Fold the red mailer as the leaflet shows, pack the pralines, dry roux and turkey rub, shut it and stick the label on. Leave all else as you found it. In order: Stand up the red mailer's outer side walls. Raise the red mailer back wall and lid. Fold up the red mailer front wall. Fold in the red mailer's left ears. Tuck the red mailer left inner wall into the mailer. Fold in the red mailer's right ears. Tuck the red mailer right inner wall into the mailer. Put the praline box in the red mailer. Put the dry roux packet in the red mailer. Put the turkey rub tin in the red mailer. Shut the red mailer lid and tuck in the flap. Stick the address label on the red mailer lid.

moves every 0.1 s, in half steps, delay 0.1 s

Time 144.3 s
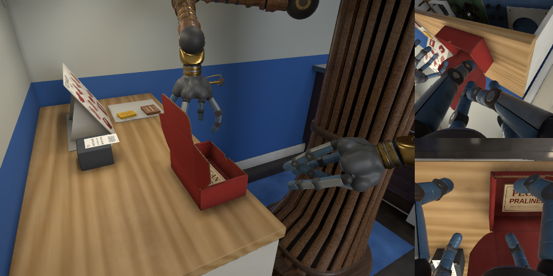C527 R487593461500600500471500404138t500421679i578500679m500578679r422500679e485484559 L562596386425557534552582476000t500471659i532495689m499463690r468497689e700501334

R457500599t500501500e520494574
R456500597i499500500m500499500e522498570
R453502597e524500567
R451502596r500499500e525500563
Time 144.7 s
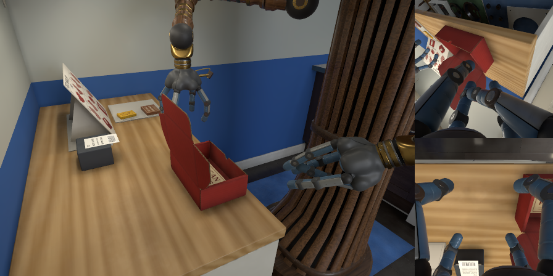C527 R478593482500600500471500404138t500421679i578500679m500578679r422501679e491481579 L562596386425557534552582476000t500471659i532495689m499463690r468497689e700501334

R450502596e525502556
R450502596500498500500e525504552
R448502595e525502547
R448502595e522508539
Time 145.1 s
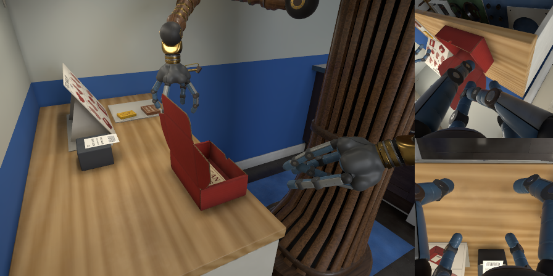C527 R466593503501600500472500404137t500421679i578500679m500578679r422500679e498480595 L562596386425557534552582476000t500471659i532495689m499463690r468497689e700501334

R448502595e521508534
R449502593502498501500e521510534
R447502592e517512527
R447502592e514512521
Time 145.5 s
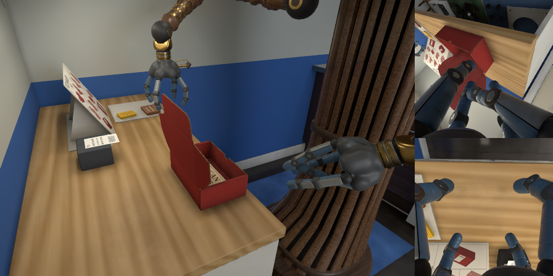C527 R454593524501600500473500404137t500421679i578500679m500578679r422500679e506480607 L562596386426557534552582476000t500471659i532495689m499463690r468497689e700501334

R448504590e511514517
R448504590e509516514
R451504589501498503500e504518509
R452504588e502518505
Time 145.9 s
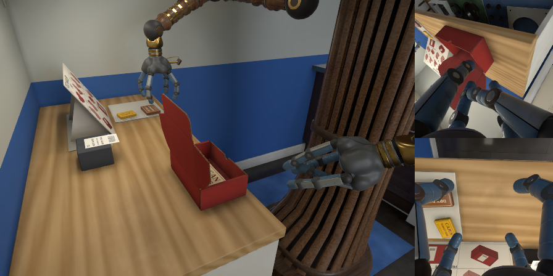C527 R442594544501600500473500404137t500421679i578500679m500578679r422500679e511482614 L562596386426557534552582476000t500471659i532495689m499463690r468497689e700501334

R453508586e497524501
R453516584e493530496
R454524582e489536492
R455532580e484542487
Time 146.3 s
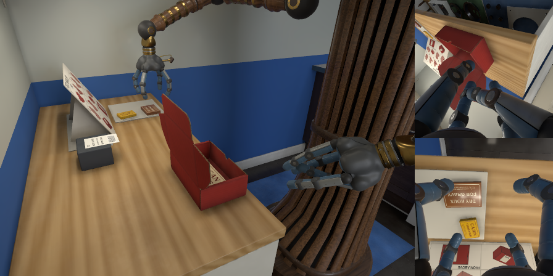C527 R431596563500600500474500403137t500421679i578500679m500578679r422500679e514486617 L562596386426557534552582476000t500471659i532495689m499463690r468497689e700501334

R470526557
R491512522
hold
hold
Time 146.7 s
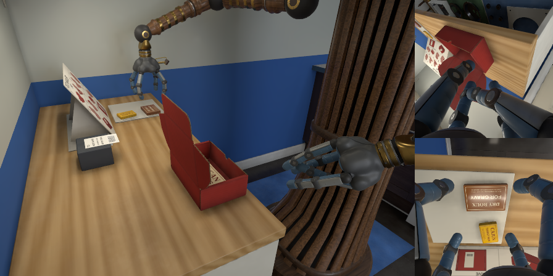C527 R424601575501600499474500403137t500421679i578500679m500578679r422500679e513492618 L561596386426557534552582476000t500471659i532495689m499463690r468497689e700501334

Lt500500499
R503500499500500500500
R503512499i501500500m500501500
R501552498500498500500 Lt500498499
